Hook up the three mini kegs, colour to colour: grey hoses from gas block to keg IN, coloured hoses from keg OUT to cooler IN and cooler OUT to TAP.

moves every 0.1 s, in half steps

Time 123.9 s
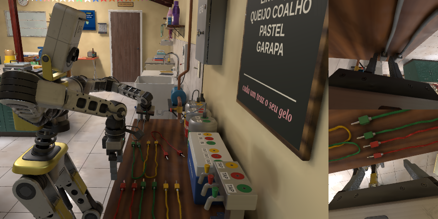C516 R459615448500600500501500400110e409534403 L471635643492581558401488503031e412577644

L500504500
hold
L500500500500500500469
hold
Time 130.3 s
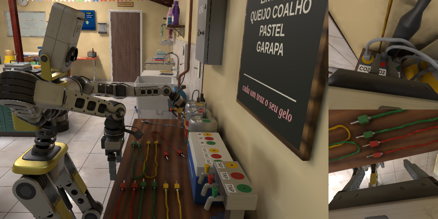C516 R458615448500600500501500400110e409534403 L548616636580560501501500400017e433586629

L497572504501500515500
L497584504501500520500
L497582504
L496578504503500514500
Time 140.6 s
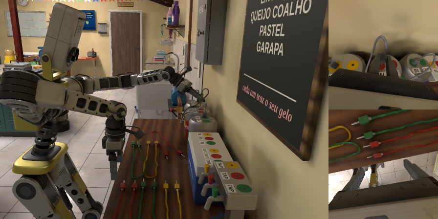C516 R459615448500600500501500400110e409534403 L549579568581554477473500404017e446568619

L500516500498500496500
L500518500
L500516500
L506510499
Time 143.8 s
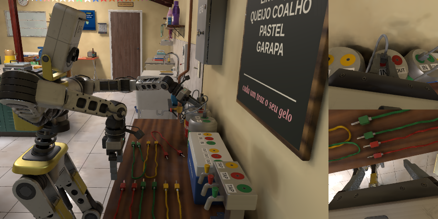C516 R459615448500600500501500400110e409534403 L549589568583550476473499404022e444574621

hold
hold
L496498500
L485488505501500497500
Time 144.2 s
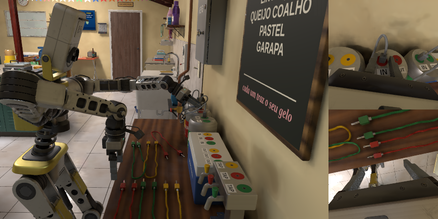C516 R459615448500600500501500400110e409534403 L548588568583550476473500404032e444574621

L471480510499496498500
L456480515494492505500
L449484514487488511500
L453494512483482515500
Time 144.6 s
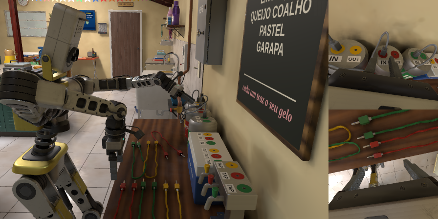C516 R459615448500600500501500400110e409534403 L539584571583552479480492402032e439573626

L458500505480478519500
L461506497478476520500
L462508492478476520500
L462510490478476520500
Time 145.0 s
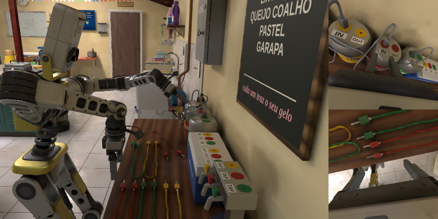C516 R459615448500600500501500400110e409534403 L530585571578561485501474403032e438572628

L460510486478476520500e502494499
L460508486478478520500
L461508488478478520500
L461510488478476520500
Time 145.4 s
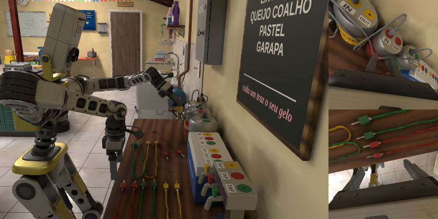C516 R459615448500600500501500400110e409534403 L521587568570570487523460411032e438572628

L460510486478476520500
L459510485478476520500
L461510484478476518500
L462508485478478518500
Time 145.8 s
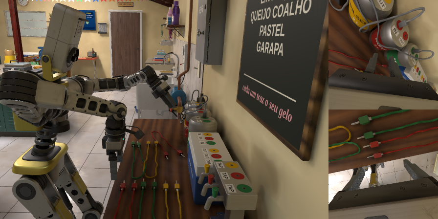C516 R459615448500600500501500400110e409534403 L512589564562577487544451425032e439573627

L460508486478478520500
L460508486478476520500
L460510486478476520500e497498504
L460508486478478520500
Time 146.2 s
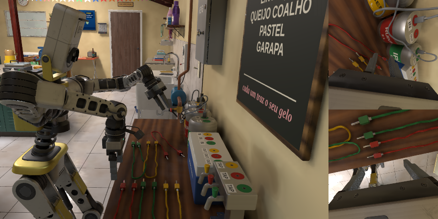C516 R459616448500600500501500400110e409535403 L503591562553583484564448443032e438573627

L460506486478478520500
L459508485478476520500
L461510484478476520500
L466510485478476520500
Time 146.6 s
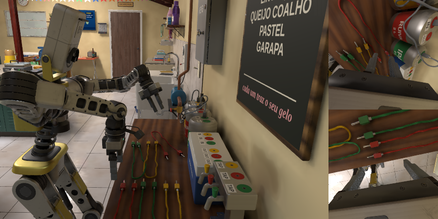C516 R459615448500600500501500400110e409535403 L494593558544587478580451465032e438574628

L471512487478476520500
L476518487478478518500
L484522490478478518500
L493528495478476520500
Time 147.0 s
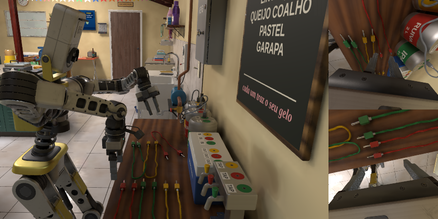C516 R459615448500600500501500400110e409535403 L489597556536588470591459489032e436578629

L500532496480476519500
L506536495480478519500
L510536497479478517500
L511534499479478517500
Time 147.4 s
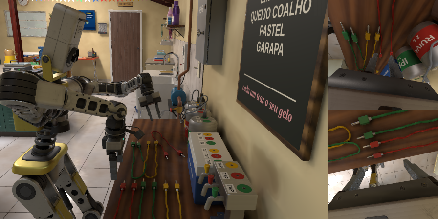C516 R459615448500600500501500400110e409535403 L491605555530588462596472511032e434583629

L508528498483482515500
L505518497489490510500
L504510498496494504500
hold
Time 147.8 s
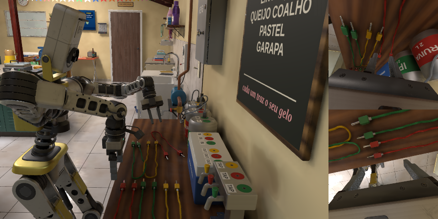C516 R459615448500600500501500400110e409535403 L492609555527587458596480520032e433585630

hold
hold
B500500497
B500500485
B500500468
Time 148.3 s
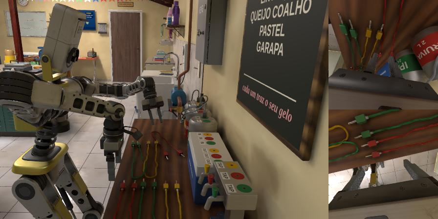C516 R456615446500600500497500400110e407535402 L493609551526587457596480517032e435585628

R499500498 B500500453
R498500496 L500500496 B500500443
B500500440
B500500444
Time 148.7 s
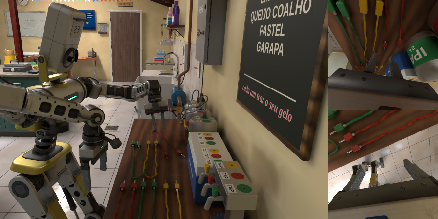C516 R442615432500600500480500402110e387535398 L496609529518587454598480500032e452586616

B500500455
B500500472
R501500502 L501500502 B500500489
R502500504 L500500504
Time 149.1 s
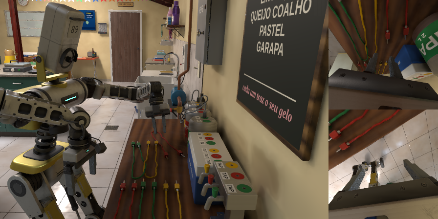C516 R435615427500600500473500404110e375535397 L496609520514587452598480493032e461586608

hold
hold
hold
L502506499499498503500
L504512500497496504500
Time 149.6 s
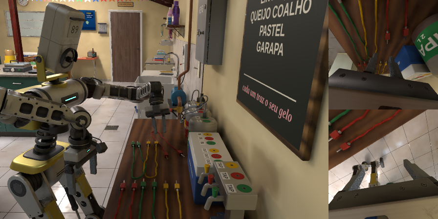C516 R436615428500600500473500404110e376535397 L497609521514587452598481494032e461586609

L509524500495492507500
L515534499492490511500
L519544497490486516500
L521550498488484517500
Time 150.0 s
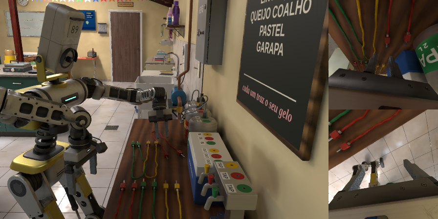C516 R436615428500600500473500404110e375535397 L500616520511585448599489502032e459590609

L520546499489484514500
L515538499493488512500
L511526499495492509500
L506516499496494504500
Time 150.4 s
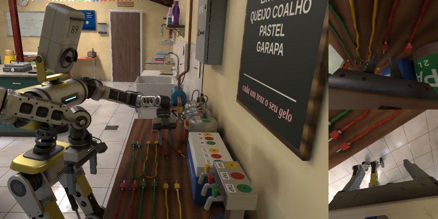C516 R436615427500600500473500404110e375535397 L503625520508582444599499512032e458594608

hold
L501502502
hold
L500500500
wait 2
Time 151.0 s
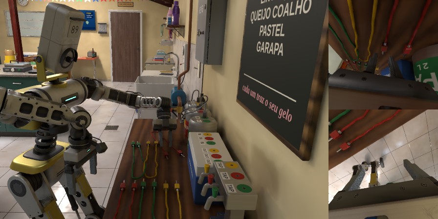C516 R436615427500600500473500404110e375535397 L503626520508582443599500513032e457594609

L499510498503498501500
L499520498505498502500
L499534498508496503500
L501540497510494502500
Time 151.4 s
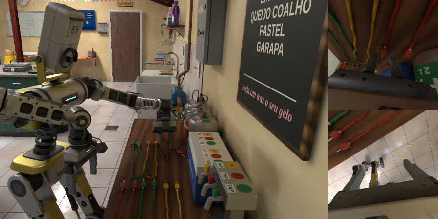C516 R436615427500600500473500404110e375535397 L503630520508584446599500515032e458595607

L501536497507496501500
L499524498505496502500
L497512499
L500504500502500499500
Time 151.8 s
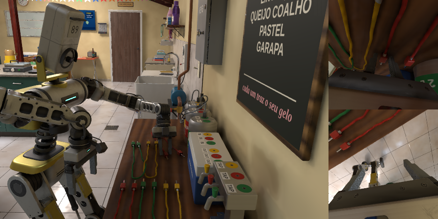C516 R436615427500600500473500404110e375535397 L503636519508586450598501518032e458597606

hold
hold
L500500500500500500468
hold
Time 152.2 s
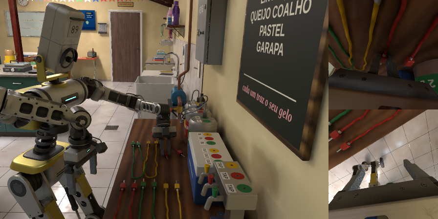C516 R436615427500600500473500404110e375535397 L503636519509587451598500518017e458597606

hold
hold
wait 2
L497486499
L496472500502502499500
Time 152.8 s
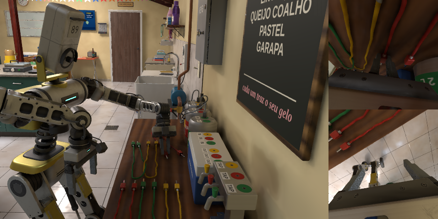C516 R436615428500600500473500404110e375535397 L503634519509587451598500518017e458597606

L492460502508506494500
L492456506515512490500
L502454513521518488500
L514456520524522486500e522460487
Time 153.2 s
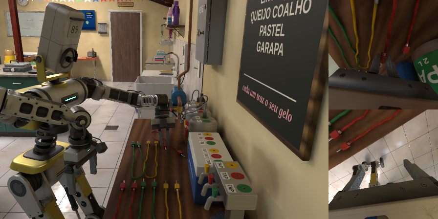C516 R436615427500600500473500404110e375535397 L503624521511591461599490506018e461592604

L521458525526522485500
L526458530526522485500
L528458529526522485500
L528458529526522485500
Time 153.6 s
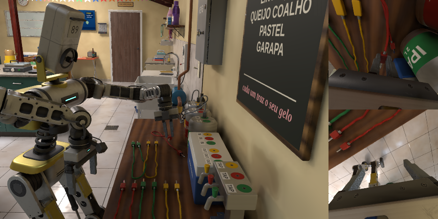C516 R436615428500600500473500404110e375535397 L508615528517596477597480486017e465583601

L528458529525522483500
L529456528525522483500
L529456528526522485500
L529456528526522485500
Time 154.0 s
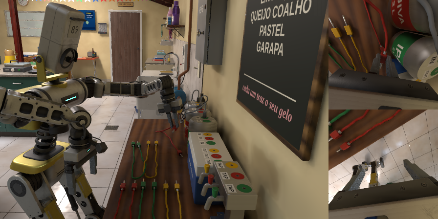C516 R436615427500600500473500404110e375535397 L515605534526596493590473465017e468576599

L529456528525522483500
L529456528525520483500
L529456528525520483500
L528456526527522482500
